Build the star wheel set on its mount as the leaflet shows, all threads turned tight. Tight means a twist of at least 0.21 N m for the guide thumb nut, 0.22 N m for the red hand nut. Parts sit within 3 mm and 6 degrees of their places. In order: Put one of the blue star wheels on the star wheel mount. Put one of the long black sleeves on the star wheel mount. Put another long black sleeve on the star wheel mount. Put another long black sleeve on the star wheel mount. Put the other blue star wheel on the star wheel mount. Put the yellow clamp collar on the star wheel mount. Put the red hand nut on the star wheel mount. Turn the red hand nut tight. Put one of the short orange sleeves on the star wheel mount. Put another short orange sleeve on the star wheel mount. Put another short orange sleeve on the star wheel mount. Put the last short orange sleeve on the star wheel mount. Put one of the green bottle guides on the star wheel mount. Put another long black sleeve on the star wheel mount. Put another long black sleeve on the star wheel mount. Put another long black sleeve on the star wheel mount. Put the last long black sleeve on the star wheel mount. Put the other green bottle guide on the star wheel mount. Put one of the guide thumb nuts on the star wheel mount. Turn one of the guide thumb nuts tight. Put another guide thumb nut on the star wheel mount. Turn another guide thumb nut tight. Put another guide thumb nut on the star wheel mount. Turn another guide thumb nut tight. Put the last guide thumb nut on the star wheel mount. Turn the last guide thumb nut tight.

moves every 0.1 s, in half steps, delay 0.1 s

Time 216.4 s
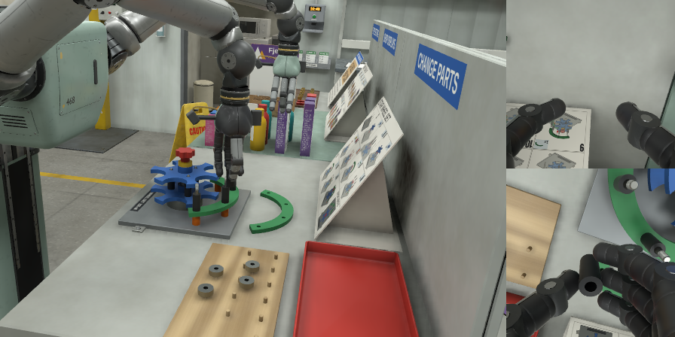C520 R493585485500600500475500597014t500483644i523511646m500515647r477512646e440493432 L527571587500600499516501599041t500530645i523398629m500472646r477400631e458488617

R480488604e527498566
R480488604e524498570
R478490605e522498573
R478492605e518500578
R480494600
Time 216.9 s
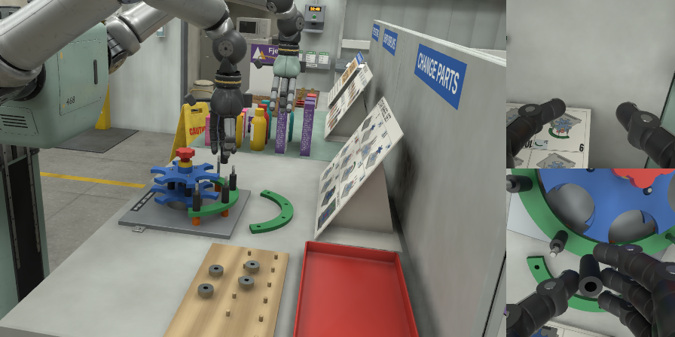C520 R488582514499600500475500597014t500483644i523511646m500515647r477512646e447491451 L527571587500600499516501599041t500530645i523398629m500472646r477400631e458488617

R481496594
R483498579
R485502566502500499500
R490512544
R493518526
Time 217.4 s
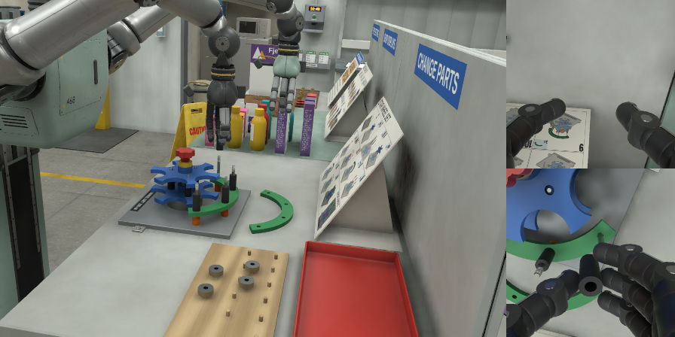C520 R484582537500600500475500597014t500483644i523511646m500515647r477512646e449492470 L527571587500600498516502599041t500530645i523398629m500472646r477400631e458488617

R496512509
R497504502
hold
R496498498
hold
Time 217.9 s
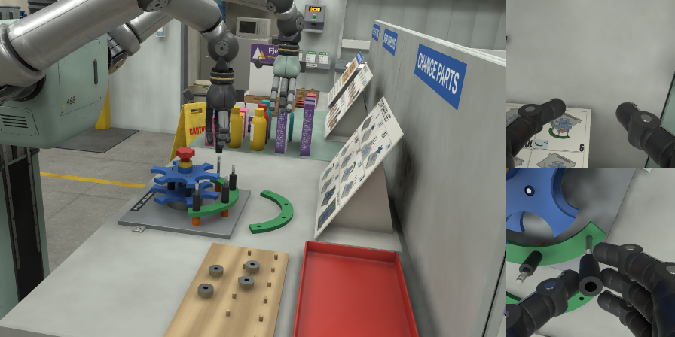C520 R483585539500600500475499597014t500483644i523511646m500515647r477512646e450494473 L527571587500600498516502599041t500530645i523398629m500472646r477400631e458488617

hold
R498498497
R499498494
hold
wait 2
R497504499504500502500
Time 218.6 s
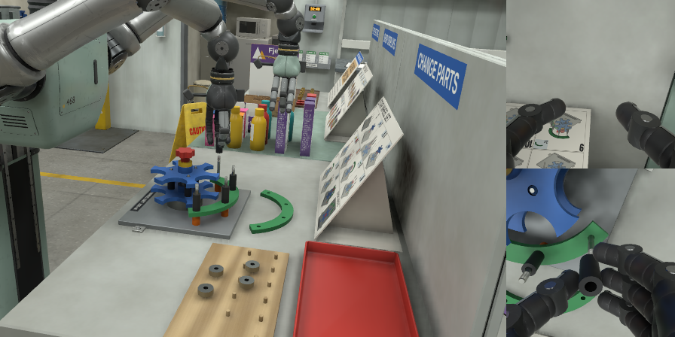C520 R483585539500600501475499597014t500483644i523511646m500515647r477512646e450494472 L527571587500600498516502599041t500530645i523398629m500472646r477400631e458488617

R497510499506500506500
R498510497505500504500
R498506497
R496506498
R497506499
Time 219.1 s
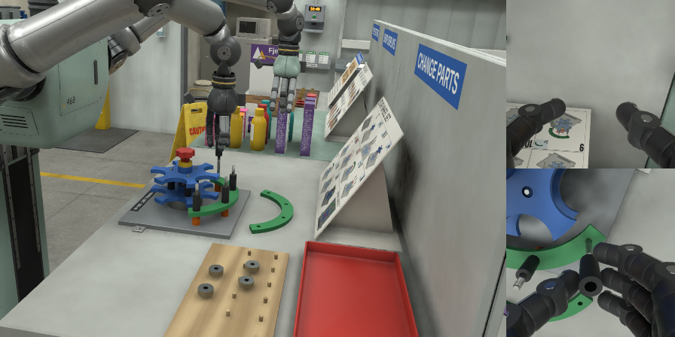C520 R483587539497600504475496597014t500483644i523511646m500515647r477512646e452496470 L527571587500600498516502599041t500530645i523398629m500472646r477400631e458488617

R499508498
R499508498
hold
hold
hold
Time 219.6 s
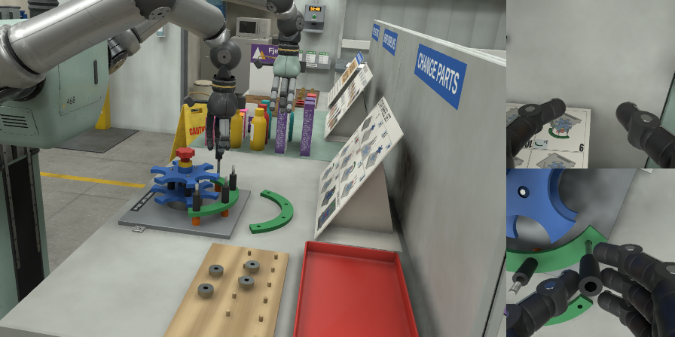C520 R484589539497600504475496597014t500483644i523511646m500515647r477512646e452497471 L527571587500600498516502599041t500530645i523398629m500472646r477400631e458488617

R496508498t500505499i500498500m500495499r500498500
R497522499i500498499
R499534498m500494498e508516505
R499542498r500498500
R496548498t500503499m500495498r500499500
R496544498t500502500i500501501m500495499r500501500
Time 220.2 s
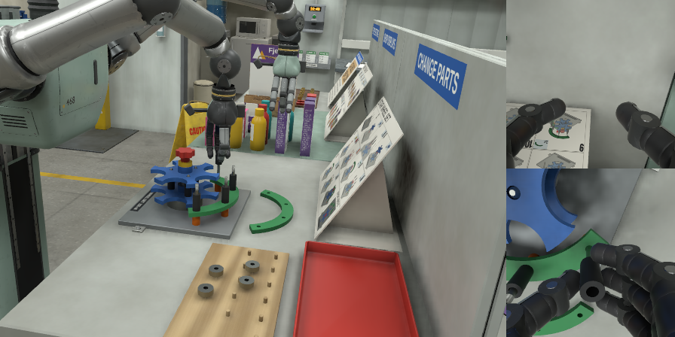C520 R484596539497600503475496597013t500484644i523509645m500515647r477510646e454500471 L527571587500600498516502599041t500530645i523398629m500472646r477400631e458488617

R498530497t500501500m500496499
R497518499m500497499
Rt500501499i500499499m500499499r500499500
Rt500500499i500499499m500500499r500499500
R498498497i500500499m500501500r500499500
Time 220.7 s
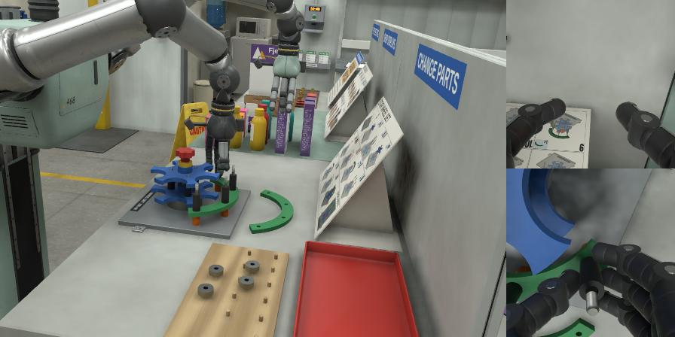C520 R484604539497600503475496597014t500483645i523510646m500515647r477511646e456505472 L527571587500600498516502599041t500530645i523398629m500472646r477400631e458488617

Rt500499500i500502500m500501500r500501500
Rt500499500m500501500r500502500
Rt500497500i500504500m500503500r500504500
Rt500494501i500508501m500505500r500508501
R497498499i500508501m500504500r500509501
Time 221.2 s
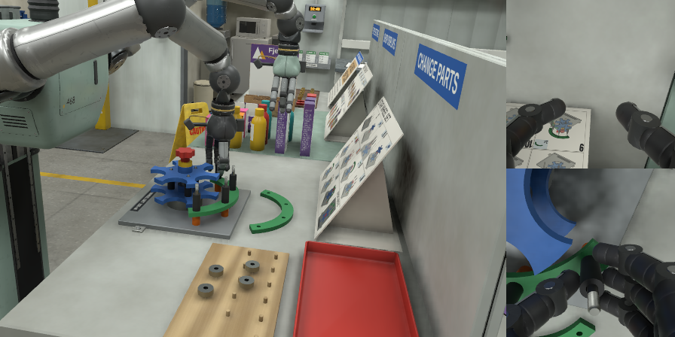C520 R484604539497600504475496597017t500482644i523511645m500517647r477512646e456505471 L527571587500600498516502599041t500530645i523398629m500472646r477400631e458488617

Rt500497500i500507501
hold
hold
hold
hold
R497472499
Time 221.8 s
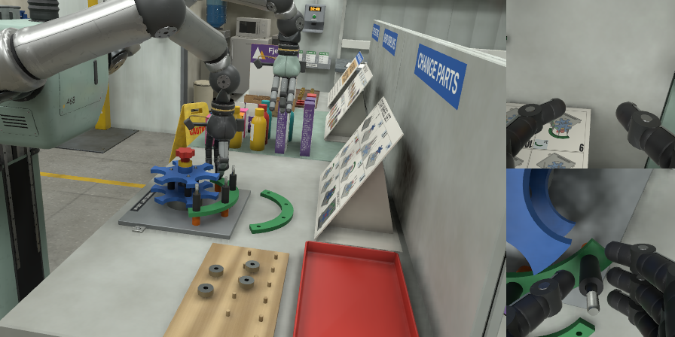C520 R484604539497600504475496597026t500478645i523520646m500521647r477520647e456505471 L527571587500600498516502599041t500530645i523398629m500472646r477400631e458488617

R499444498t500498501i500502501m500502500r500502500
R511430498500496500500t500494501i500506501m500505500r500506500
R527436495500490500500t500492500i500508500m500507500r500508500
R554466481499482498500r500506500e490480518
R574500461499476498500e498496515
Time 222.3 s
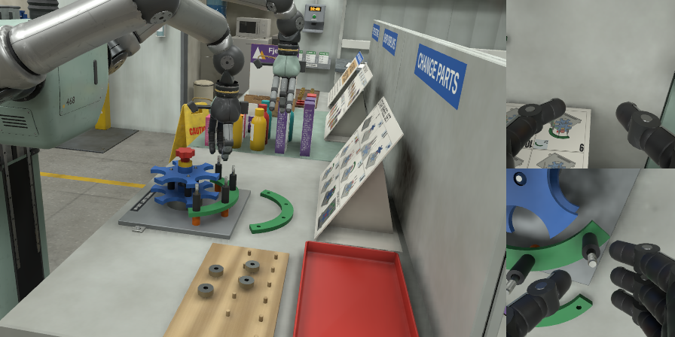C520 R487591539497600504472496596034t500474645i523525647m500525647r477525647e453498472 L527571587500600498516502599041t500530645i523398629m500472646r477400631e458488617

R580518448499474498500
R576526441499472498500
R568530439501472497500
R566532435500472496500
R562534433498474497500
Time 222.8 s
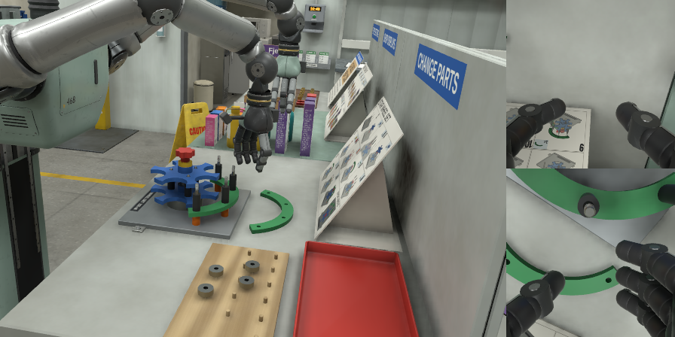C520 R508595525497600502449497586041t500470645i523529646m500528647r477528647e454501473 L527571587500600498516502599041t500530645i523398629m500472646r477400631e458488617

R555538433499474498500
R548538433498474497500e518544487
R534536434498478497500e518546479
R520536441499480498500e514540473
R506530449499484498500e510530470
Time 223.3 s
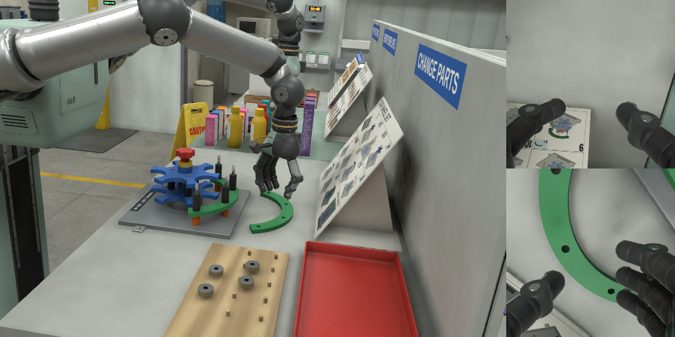C520 R522606508499600501430499571041t500470645i523529646m500528647r477528647e458510470 L527571587500600498516502599041t500530645i523398629m500472646r477400631e458488617

R495522461499486498500
R485518469499490498500
R489508483
R494502494500498500500
hold
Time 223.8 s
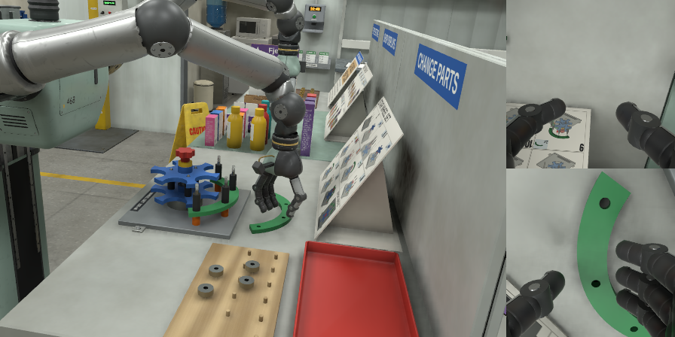C520 R522612498500600500422500563041t500470645i523529646m500528647r477528647e459513462 L527571587500600498516502599041t500530645i523398629m500472646r477400631e458488617

R497498499
R497500499
R499516503502498499500
R500532504502496499500t500501500i500499500m500498500r500498500
R499536503t500505500i500495500m500494500r500494500
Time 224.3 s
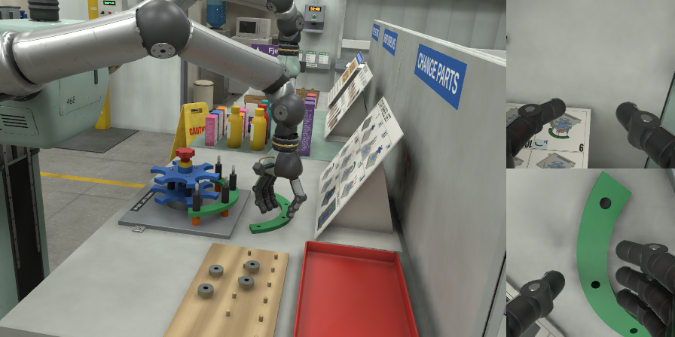C520 R522613499500600501422499562041t500470645i523529646m500528647r477528647e459514463 L527571587500600498516502599041t500530645i523398629m500472646r477400631e458488617

R500528500t500508500i500492500m500491500r500491500
R497516499t500511500i500490500m500494500r500494500e507526503
Rt500505500i500495500m500494500r500501500e506522501
R496504498t500501500i500500499m500499500r500499500
Rt500506498i500497499m500497499r500495499
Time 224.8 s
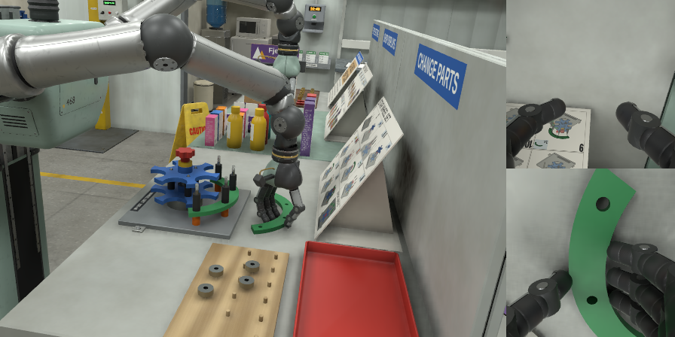C520 R523619499500600501421500561027t500476645i523522647m500520647r477523647e461519463 L527571587500600498516502599041t500530645i523398629m500472646r477400631e458488617

Rt500512496i500494498m500495498r500491498
Rt500516494i500491498m500492497r500489497
hold
R498498497i500491498
R498490497t500515495
R496478498
R493466500
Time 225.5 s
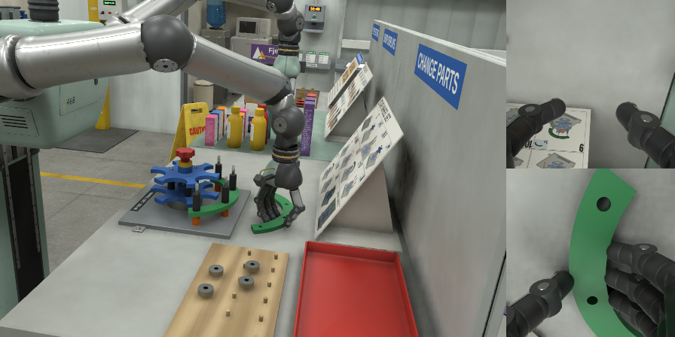C520 R523619499500600501421499561024t500477644i523521646m500519646r477521647e461519463 L527571587500600498516502599041t500530645i523398629m500472646r477400631e458488617

R485450498
R472434496502502499500
R452428495503504501500
R436424492
R426430494501502502500
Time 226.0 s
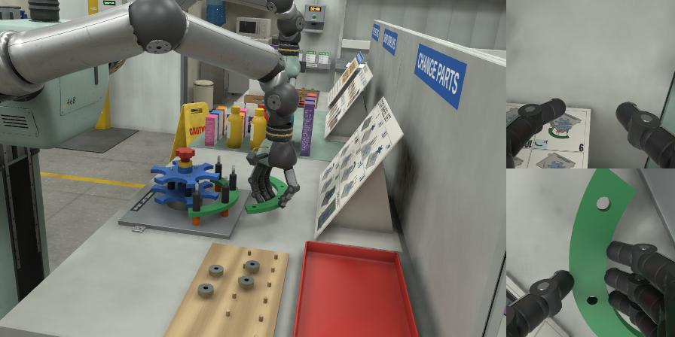C520 R517605499500600502422499562024t500477644i523521646m500519646r477521647e457509456 L527571587500600498516502599041t500530645i523398629m500472646r477400631e458488617

R419432494504502502500
R419444494504502502500
R420452493e467468455
R429466495502502503500e473476465
R439480496e480488468
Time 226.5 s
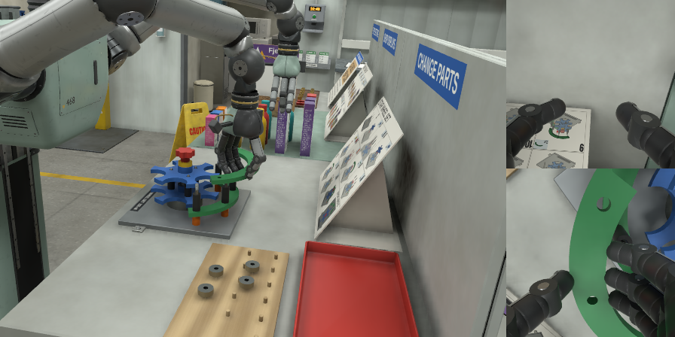C520 R497589497500600503423498564024t500477644i523521646m500519646r477521647e447498441 L527571587500600498516502599041t500530645i523398629m500472646r477400631e458488617

R456500497501502502500e491500478
R475516497
R490514499
R496506500
R497500499
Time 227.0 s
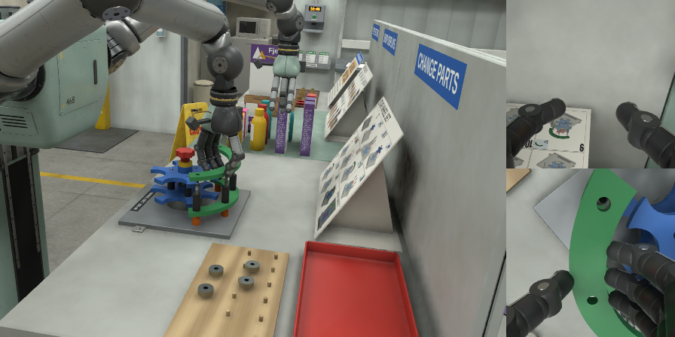C520 R487589497499600504424497565024t500477644i523521646m500519646r477521647e445497435 L527571587500600498516502599041t500530645i523398629m500472646r477400631e458488617

hold
hold
R494504499
R494510499499500498500
R494510499
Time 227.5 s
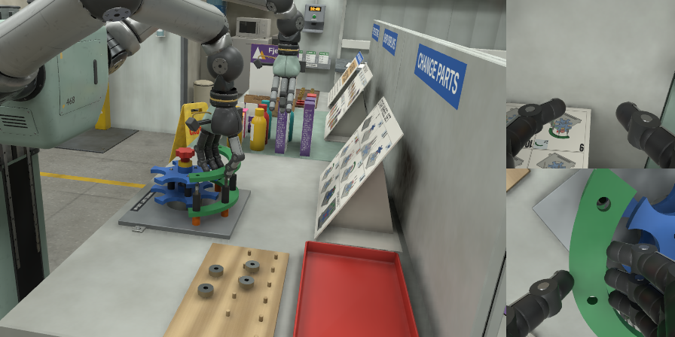C520 R487589497499600504424497565024t500477644i523521647m500519646r477521647e445497435 L527571587500600498516502599041t500530645i523398629m500472646r477400631e458488617

R497508499499498498500
R497508499
R497508499500500500500
R497506499
R497506499
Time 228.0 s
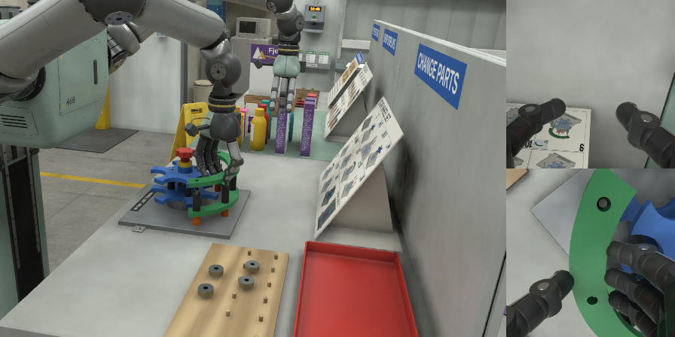C520 R487592497500600503423498564024t500477644i523521646m500519646r477521647e446499436 L527571587500600498516502599041t500530645i523398629m500472646r477400631e458488617

hold
hold
hold
R498508497i500491497m500494499r500490497
R498516497
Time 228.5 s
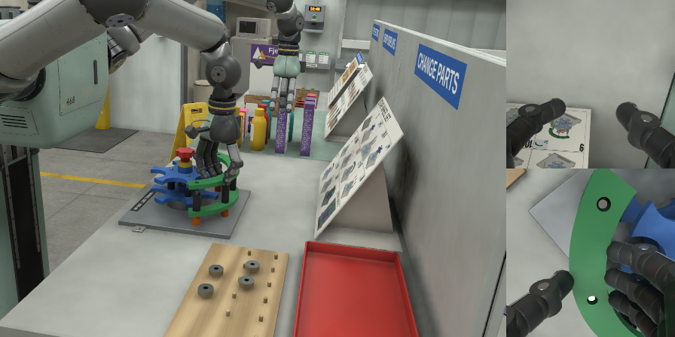C520 R487593497500600503423498564024t500477644i523521647m500519646r477521647e446499436 L527571587500600498516502599041t500530645i523398629m500472646r477400631e458488617

R497520499
R497516499t500511497i500493498m500495499r500492498
R497510499t500504499i500498500m500499500r500497500
Rt500500499i500501500m500501500r500501500
Rt500499500
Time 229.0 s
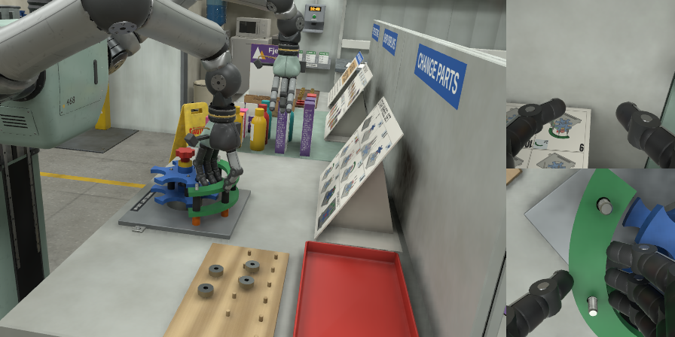C520 R487598497499600503423498564025t500477645i523521646m500519647r477522647e448502435 L527571587500600498516502599041t500530645i523398629m500472646r477400631e458488617

Ri500501500m500501500r500501500
Rt500499500i500501500m500501500r500501500
Rt500497500i500503500m500503500r500503500
Rt500496500i500504500m500504500r500504500
Rt500497500i500503500
Rt500499500m500504500
hold
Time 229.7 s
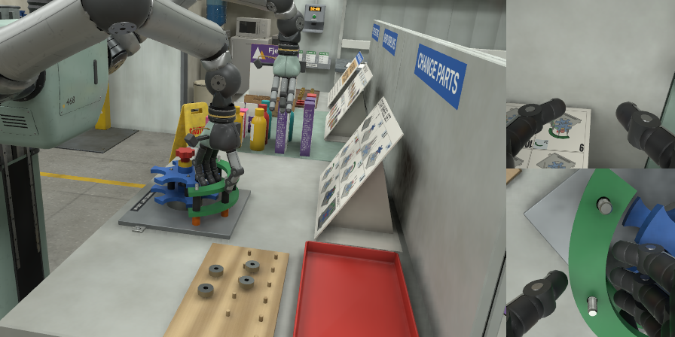C520 R487598497500600503423498564035t500472645i523526647m500524647r477527647e448502435 L527571587500600498516502599041t500530645i523398629m500472646r477400631e458488617

hold
R497470499t500499500i500501500m500502500
R497446492500496500500
R499454461499480498500
R501482426499464498500e468482461
R504504404500454500500e467492450
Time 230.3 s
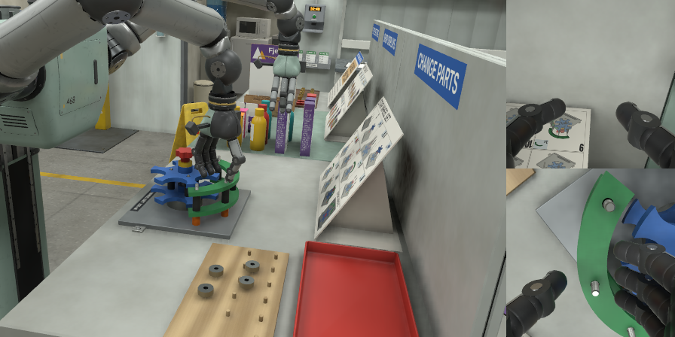C520 R487590494500600502419499559038t500471645i523527647m500527647r477527647e444498433 L527571587500600498516502599041t500530645i523398629m500472646r477400631e458488617

R505518398500450500500e468502449
R503526399499450498500
R504530404499450498500
R504532404497450499500
R503534406497450499500
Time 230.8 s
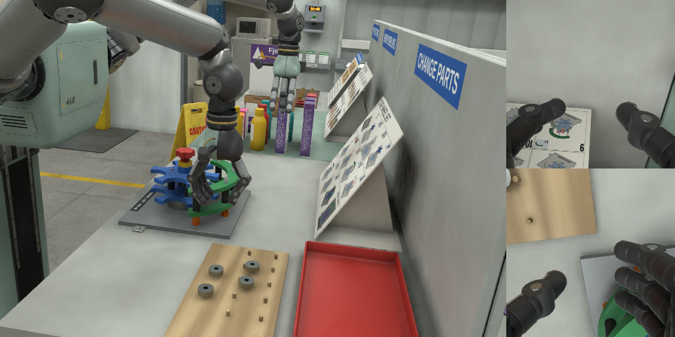C520 R489595467500600502402499518039t500471645i523527647m500527647r477527647e435498419 L527571587500600499516501599041t500530645i523398629m500472646r477400631e458488617

R504534412499454498500e483530461
R502536421499456498500e487534464
R502534431499462498500e490530473
R501530445499468498500e495534477
R500530462497474499500e502534485
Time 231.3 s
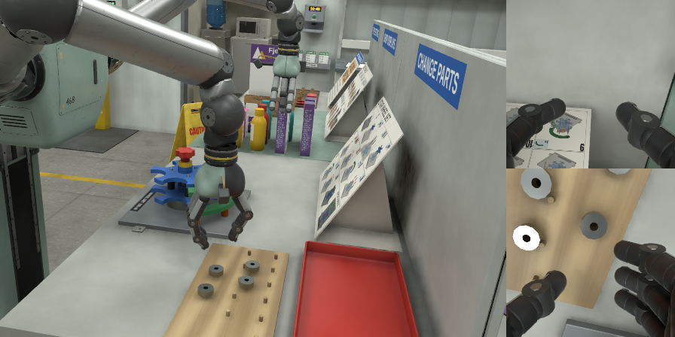C520 R490605444500600502403500476039t500471645i523527647m500527647r477527647e429505408 L527571587500600499516501599041t500530645i523398629m500472646r477400631e458488617

R499526475498482501500e506520494
R500514488500490500500
R499502498
hold
hold
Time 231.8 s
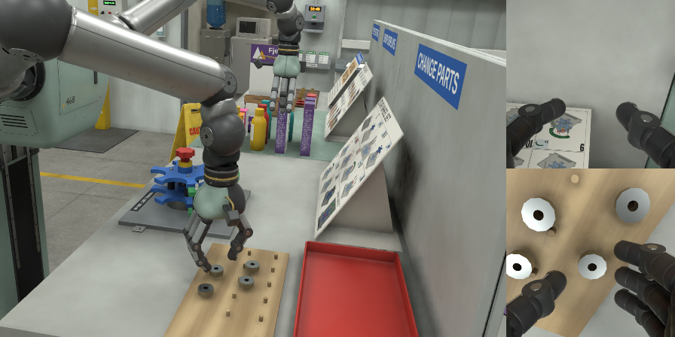C520 R491610438500600501408500462039t500471645i523527647m500527647r477527647e429510405 L527571587500600499516501599041t500530645i523398629m500472646r477400631e458488617

hold
hold
hold
R498498504
hold
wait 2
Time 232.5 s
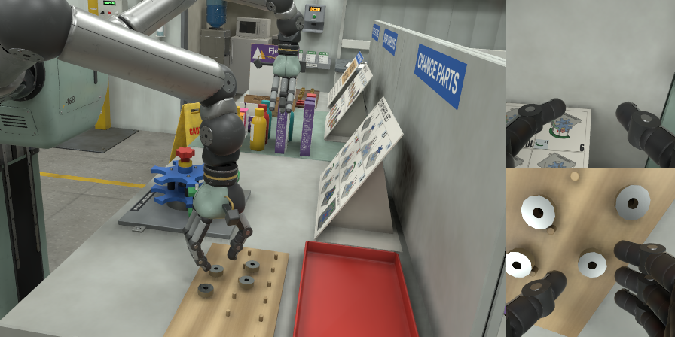C520 R491610438500600501408500462039t500471645i523527647m500527647r477527647e429510406 L527571587500600499516501599041t500530645i523398629m500472646r477400631e458488617

R497510502500492500500
R497522502500488500500e509520499
R497526502500492500500e510528496
R497522499499496498500t500501500i500498500m500497499r500497499e508524497
R497514499t500505500i500495500m500494499r500494499e506516499
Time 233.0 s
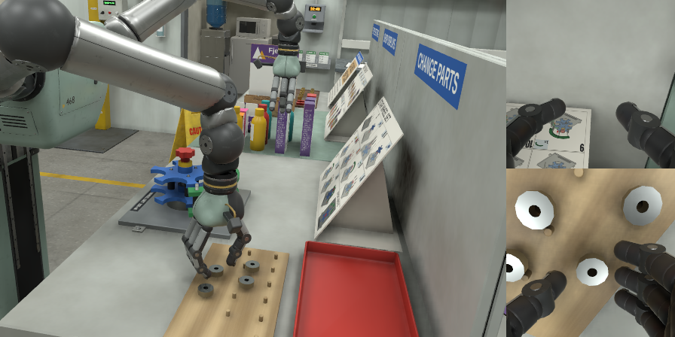C520 R490615439499600501410500456039t500471645i523527647m500527647r477527647e430513405 L527571587500600499516501599041t500530645i523398629m500472646r477400631e458488617

R498508501m500495500r500494500
Rt500505500i500495500m500496500r500495500
R497502499t500505500i500495500m500496500r500496500
Rt500505500i500496500m500496500r500497500
Rt500502500i500499500m500499500r500499500
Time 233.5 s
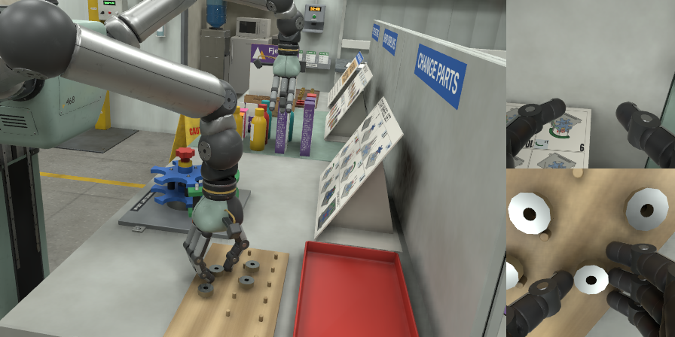C520 R490617438500600501410500456026t500477645i523520647m500521646r477519646e430515404 L527571587500600499516501599041t500530645i523398629m500472646r477400631e458488617

Rt500504498i500498499m500498499r500497499
R498498501t500505498i500498499m500497499
Rt500506498i500497499m500496499r500497499
Rt500504499m500495499
R498494501
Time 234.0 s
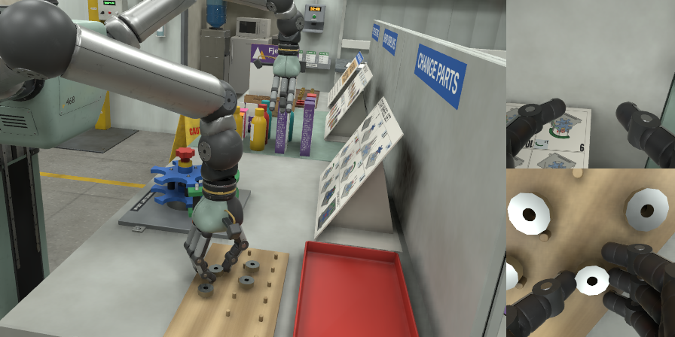C520 R490617438500600501410500456023t500480644i523517646m500521647r477516646e430515404 L527571587500600499516501599041t500530645i523398629m500472646r477400631e458488617

R497474502500496500500r500499500
R495452508500486500500
R490442525500460500500
R485444544500436500500m500494498
R480452555500428500500e504464521
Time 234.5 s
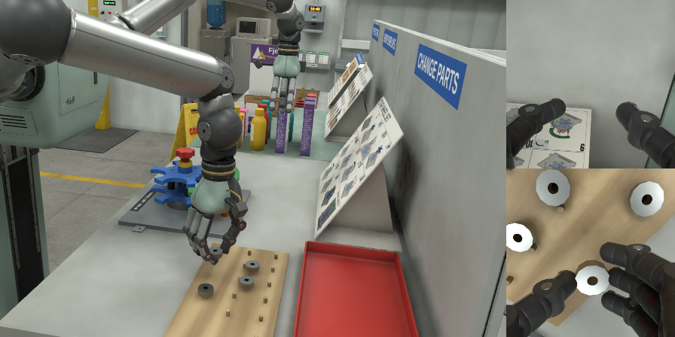C520 R489607442500600501422500438023t500480644i523516645m500521647r477515645e429511405 L527571587500600499516501599041t500530645i523398629m500472646r477400631e458488617

R480458559501426497500e503462524
R480460562501424497500
R479462560500426500500
R478464563500426500500
R478466563499426498500
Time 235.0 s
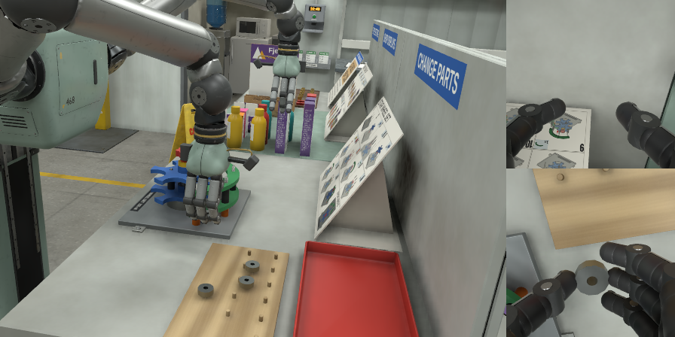C520 R484597458501600501480501402022t500480644i523516645m500520646r477515645e429501411 L527571587500600499516501599041t500530645i523398629m500472646r477400631e458488617

R478468563499426498500
R477468566500424500500e509466537
R477470566502426499500e508466540
R477474566501426497500
R478480563499432498500
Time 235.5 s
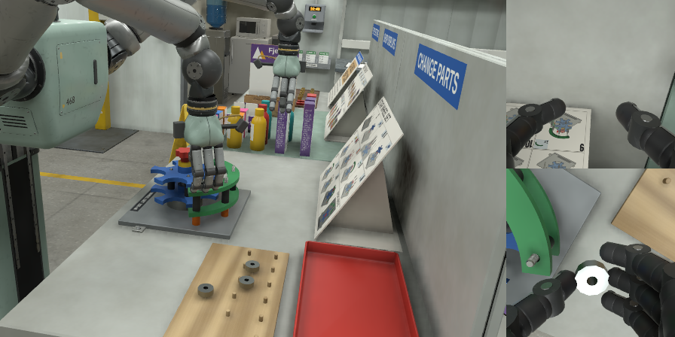C520 R478588476502600501549500413022t500480644i523516645m500520646r477515645e431492420 L527571587500600499516501599041t500530645i523398629m500472646r477400631e458488617

R481488557499438498500
R485504540500452500500
R489516524500470500500
R494514509500486500500
hold
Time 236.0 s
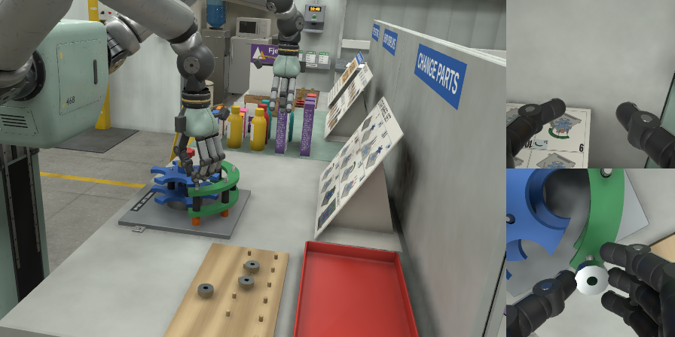C520 R475589488502600501582499443022t500480644i523516645m500520646r477515645e434488428 L527571587500600498516502599041t500530645i523398629m500472646r477400631e458488617

hold
hold
R497498499502500499500
hold
R497500499499500498500
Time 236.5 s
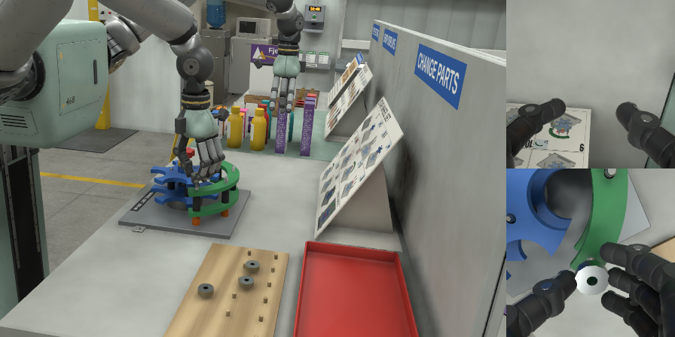C520 R475589488502600502582499443022t500480644i523516645m500520646r477515645e435489428 L527571587500600498516502599041t500530645i523398629m500472646r477400631e458488617

R497506499498500497500
R497508502498500497500
R497506499
R497506499499500498500
R497508499
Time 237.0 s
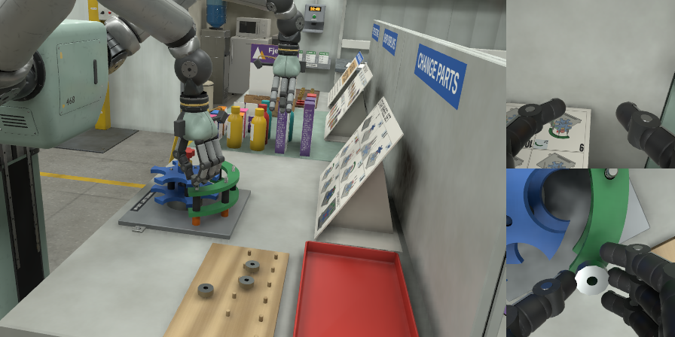C520 R475591488504600500582497443022t500480644i523516645m500520646r477515645e435489428 L527571587500600498516502599041t500530645i523398629m500472646r477400631e458488617

R497508499
R499508498
hold
R497500499
hold
